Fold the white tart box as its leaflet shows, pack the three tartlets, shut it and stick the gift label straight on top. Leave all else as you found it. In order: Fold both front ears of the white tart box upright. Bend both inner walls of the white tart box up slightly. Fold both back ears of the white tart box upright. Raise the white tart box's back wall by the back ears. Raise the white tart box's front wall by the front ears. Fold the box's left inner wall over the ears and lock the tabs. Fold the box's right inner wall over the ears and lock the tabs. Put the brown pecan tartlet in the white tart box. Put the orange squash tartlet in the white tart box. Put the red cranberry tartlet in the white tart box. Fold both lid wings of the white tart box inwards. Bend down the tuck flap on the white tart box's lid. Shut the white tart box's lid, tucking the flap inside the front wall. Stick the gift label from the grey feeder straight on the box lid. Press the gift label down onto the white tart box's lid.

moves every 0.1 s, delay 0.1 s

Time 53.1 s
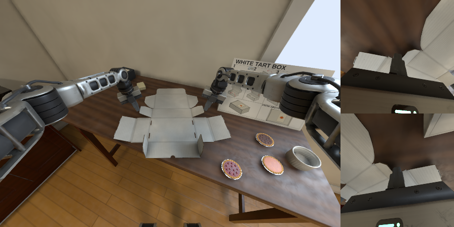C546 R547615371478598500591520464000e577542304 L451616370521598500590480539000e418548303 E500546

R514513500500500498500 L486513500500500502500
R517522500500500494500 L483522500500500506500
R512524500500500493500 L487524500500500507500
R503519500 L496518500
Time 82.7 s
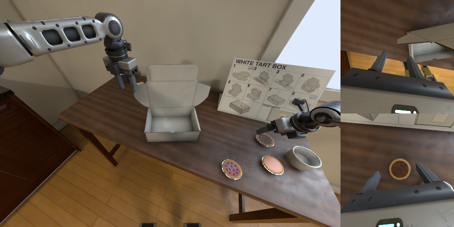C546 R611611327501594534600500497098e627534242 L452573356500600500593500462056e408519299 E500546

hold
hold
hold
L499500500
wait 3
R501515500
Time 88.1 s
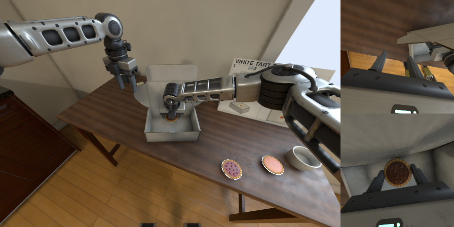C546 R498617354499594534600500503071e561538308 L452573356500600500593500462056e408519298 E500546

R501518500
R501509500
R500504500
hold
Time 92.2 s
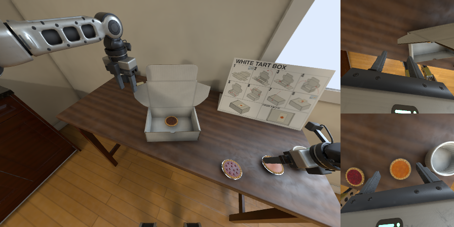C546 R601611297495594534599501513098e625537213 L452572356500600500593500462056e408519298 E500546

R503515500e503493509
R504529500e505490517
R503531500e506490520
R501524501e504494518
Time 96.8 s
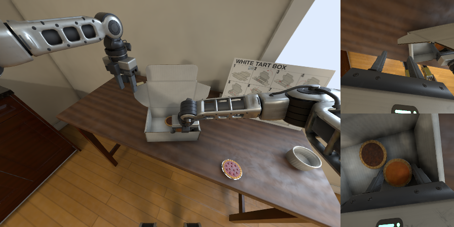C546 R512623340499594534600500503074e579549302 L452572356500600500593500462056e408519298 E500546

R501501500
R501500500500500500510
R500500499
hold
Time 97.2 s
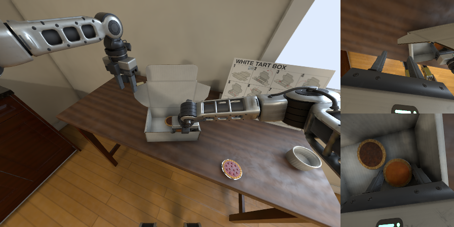C546 R513624340498594534600500503084e579549302 L452572356500600500593500462056e408519298 E500546

hold
R500499500
R500490500
R500478500
R500464501
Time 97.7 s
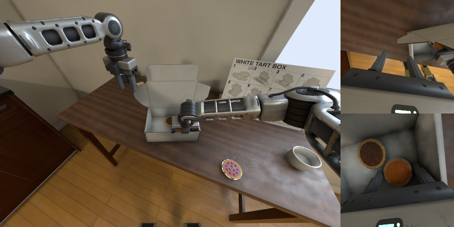C546 R512622340498594534600500503084e579548302 L452572356500600500593500462056e408519298 E500546

R500457500
R500470500
R500489500
hold
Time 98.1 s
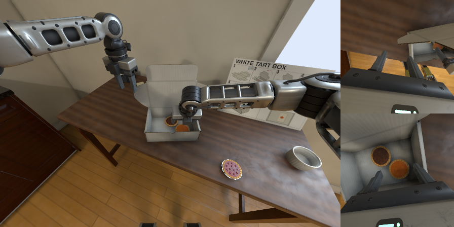C546 R513607340498594535600500503084e582540303 L452572356500600500593500462056e408519299 E500546

hold
R500486499
R504473496499501500503
R518470482496502500500
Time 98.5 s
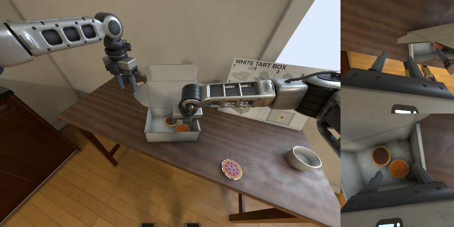C546 R513605340498594534600500503084e582539303 L452572356500600500593500462056e408519298 E500546

R532476466493502500500
R540483457492502500500
R543491453491503500505
R544501453490503500500
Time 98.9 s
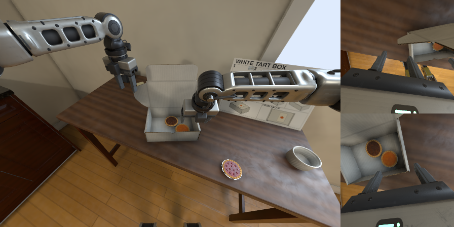C546 R526594325499597525600501500092e599533293 L452572356500600500593500462056e408519299 E500546

R543511454490503500503
R541522455490503500500
R538529458490503500500
R535530461491503500500
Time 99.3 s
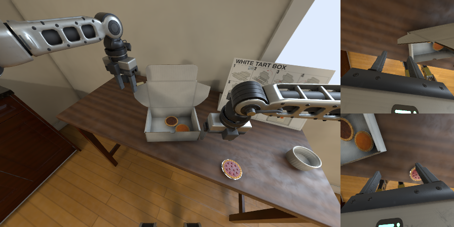C546 R542598308500599514600501496095e611535281 L452572356500600500593500462056e408519299 E500546

R531527466492502500503
R524521473494502500500
R517515481495502499500
R509508490
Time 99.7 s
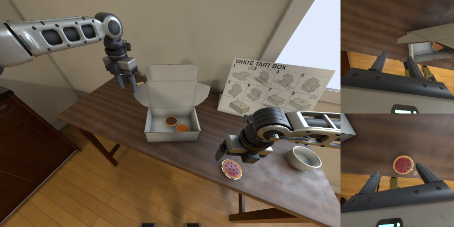C546 R556609294499600502600501492098e621538265 L452572356500600500593500462056e408519299 E500546

R503502497499500500500
hold
hold
R502515501e499501503
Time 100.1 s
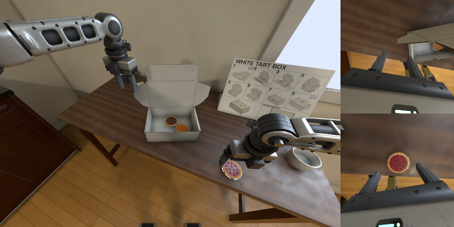C546 R558611291500600500600500492098e622538262 L452572356500600500593500462056e408519298 E500546

R503530500
R502531500
R500525500
R500515500
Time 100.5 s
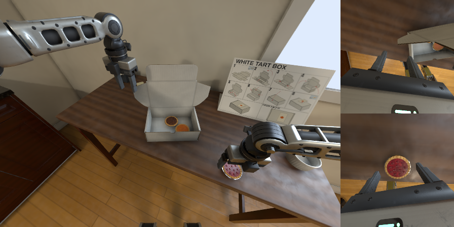C546 R559621291500600500600500492098e621541264 L452572356500600500593500462056e408519298 E500546

R500507500500500500494
hold
hold
hold
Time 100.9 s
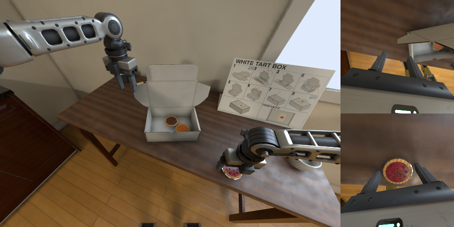C546 R559625292500600500600500492092e620542265 L452572356500600500593500462056e408519298 E500546

R500500500500500500476
hold
hold
hold
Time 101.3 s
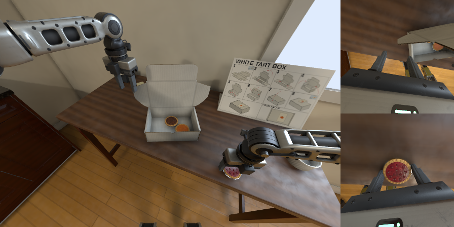C546 R559625292500600500600500492072e620542265 L452572356500600500593500462056e408519298 E500546

R500499500
R500495500
R500489500500500500496
R500474500
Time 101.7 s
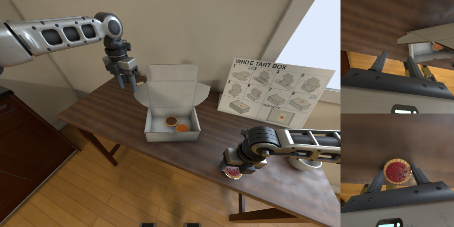C546 R559623291500600500600500492071e621542265 L452572356500600500593500462056e408519298 E500546

R500464500
R500474500
R500491500
R500499500
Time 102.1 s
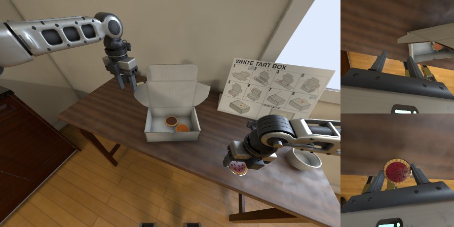C546 R559612291500600500600500492071e622538262 L452572356500600500593500462056e408519299 E500546

hold
R498498501
R492488505
R482479512
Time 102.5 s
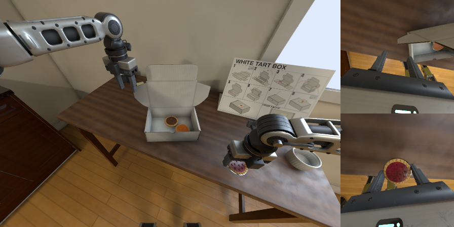C546 R557610292500600500600500492071e621538264 L452572356500600500593500462056e408519299 E500546

R467479522500499500500
R453485530500498500500e465497556
R446491535500497500500e455497559
R444494536e450498553
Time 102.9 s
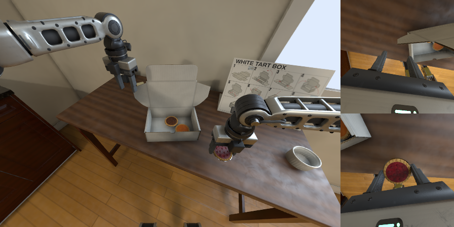C546 R542604302500600500600500494071e613537278 L452572356500600500593500462056e408519298 E500546

R444494535501498501500
R445494535501497501500
R445495536500497501500
R444495536500497500500
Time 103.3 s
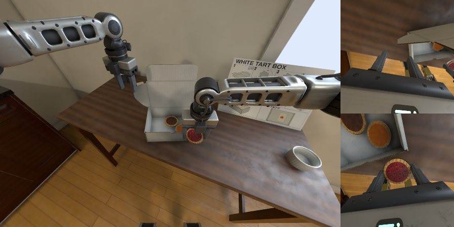C546 R518601317500600500600500498071e591537298 L452572356500600500593500462056e408519298 E500546

R444495536501497500500
R446496536501498501500
R451504533501498501500
R458515529501498500500
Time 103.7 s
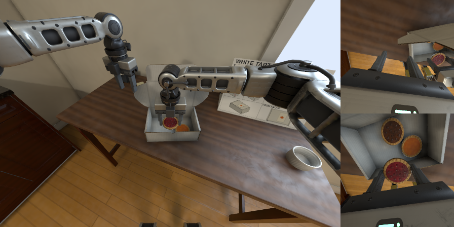C546 R492600333500600499600500501071e559538308 L452572356500600500593500462056e408519298 E500546

R475529518
R492539507
R501542502
R502538501
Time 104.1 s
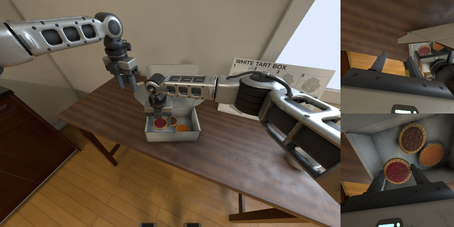C546 R485615338500600500600500502071e549545307 L452572356500600500593500462056e408519298 E500546

R501529500
R501519500
R501509500
R501504500
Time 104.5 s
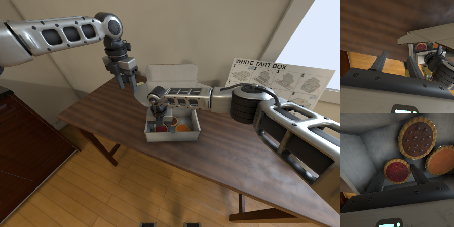C546 R486624338500600500600500502071e548550306 L452572356500600500593500462056e408519298 E500546

hold
R500500500500500500513
hold
hold
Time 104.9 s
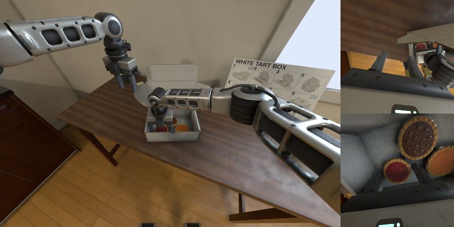C546 R485624338500600500600500503084e548550306 L452572356500600500593500462056e408519298 E500546

hold
R500498500
R500490500
R501479500
R500465500
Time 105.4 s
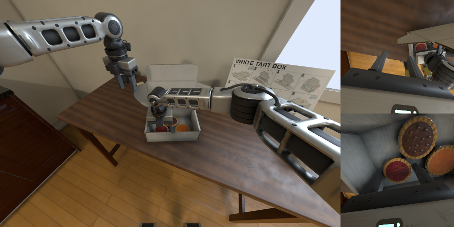C546 R485622338500600500600500503084e548549307 L452572356500600500593500462056e408519298 E500546

R500457500
R500470500
R500490500
R500500500
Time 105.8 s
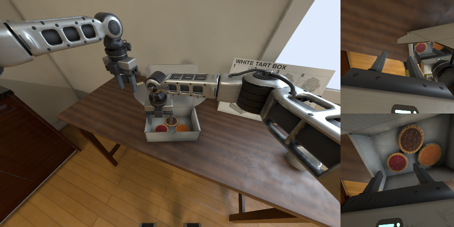C546 R486607338500600500600500503084e550542308 L452572356500600500593500462056e408519299 E500546

hold
R500498500
R501485500
R506472500500499500495
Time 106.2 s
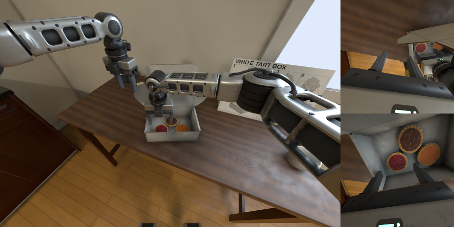C546 R486607338500600500600500503084e551540308 L452572356500600500593500462056e408519298 E500546

R524465501500495500500
R544466503500492500495
R556470504500490500500
R560475504500490500494
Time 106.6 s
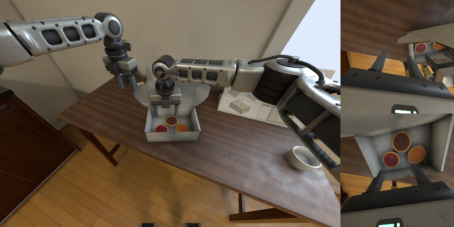C546 R498592339500600500599500511074e567533307 L452572356500600500593500462056e408519298 E500546

R561477503500489500500
R561477504499489500494
R559477511500489500500
R556478518500489499496
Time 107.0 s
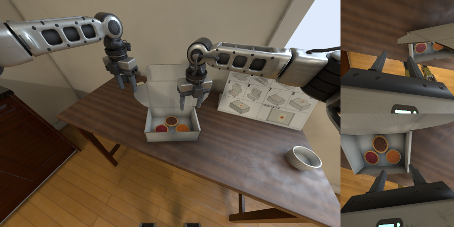C546 R524582341499600501596501526062e587528300 L452572356500600500593500462056e408519299 E500546

R546480528500490499500
R534483535500491499500
R523487532500493499500
R515491523500495500500
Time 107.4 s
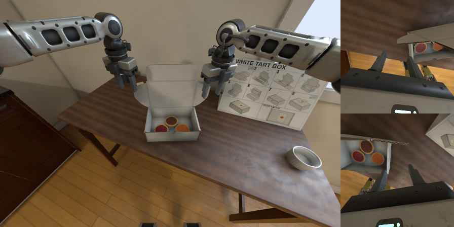C546 R541574352500600501592500539058e590526299 L452572356500600500593500462056e408519299 E500546

R508496512
R502499504500499499497
hold
hold
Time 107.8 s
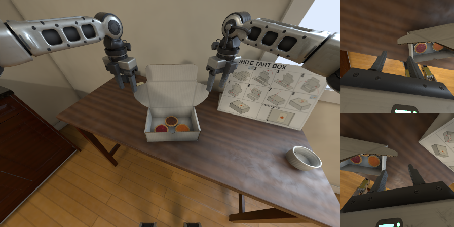C546 R545572358500600500590500543056e588525300 L452572356500600500593500462056e408519298 E500546

hold
hold
R491515511 L509515510
R481527519 L518527518501500500500
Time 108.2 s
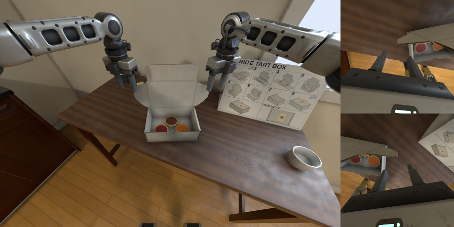C546 R544574360500600501590500543055e586526301 L453574357500600500593500463056e410520300 E500546

R480523514500500500500 L520522513
R484507502 L516507502
R490499491501502500500 L511499492501498500500
R493499486501504500500 L507499487500495500497
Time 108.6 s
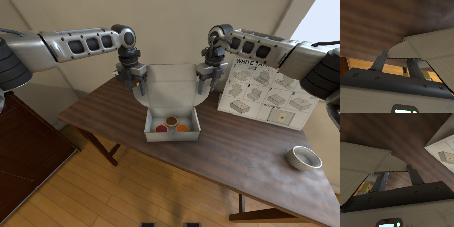C546 R538580362501600501590499543055e580529304 L460580360500600501593500463056e415523303 E500546

R491500482500508501497 L508500482500492500500
R488499478500511502500e511496495 L513499478500489499492
R482499477500513502492 L519499478500486498500
R480500479500515501482 L520500481500485499489e502493500
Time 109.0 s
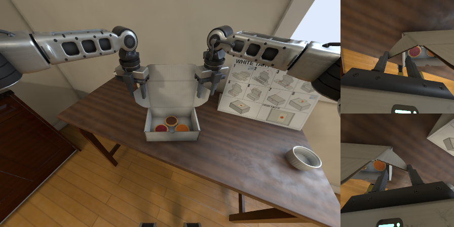C546 R534580353501600501596499527047e585527302 L464580351499600501598501480046e412522301 E500546

R479500484500516501500 L521501486500484499500
R480500490500516501486 L521501490500484499486
R485500496499516501500 L515500496499484499500
R491500500499515501478 L508500500499485500478
